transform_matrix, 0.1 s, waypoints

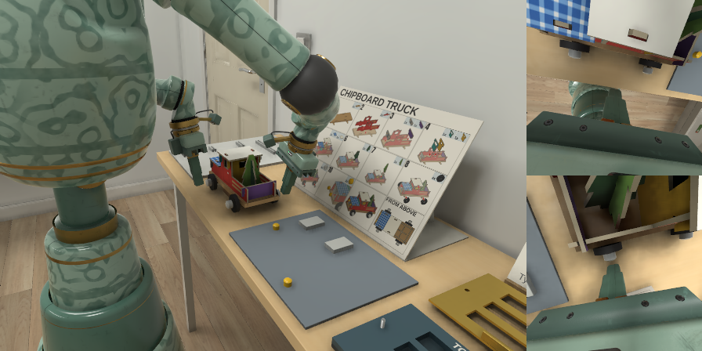R 418 -221 31, -6 28 -96, 36 90 24, 0. L 251 -76 70, 4 -20 -98, -38 -91 17, 0. Base. Camera -312 -755 450, 71 59 -39, 64 -77 0
right matrix: -0.932 0.357 -0.056 0.418 0.330 0.903 0.277 -0.221 0.149 0.240 -0.959 0.031; gripper: 0.000
left matrix: 0.923 -0.382 0.042 0.251 -0.367 -0.909 -0.200 -0.076 0.114 0.169 -0.979 0.070; gripper: 0.000
base: 0.000 0.000 0.000

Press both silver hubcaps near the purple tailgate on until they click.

right matrix: -0.932 0.355 -0.071 0.417 0.325 0.907 0.270 -0.221 0.160 0.229 -0.960 0.031
left matrix: 0.921 -0.385 0.055 0.246 -0.359 -0.898 -0.255 -0.133 0.147 0.215 -0.965 0.050
base: 0.000 0.000 0.001
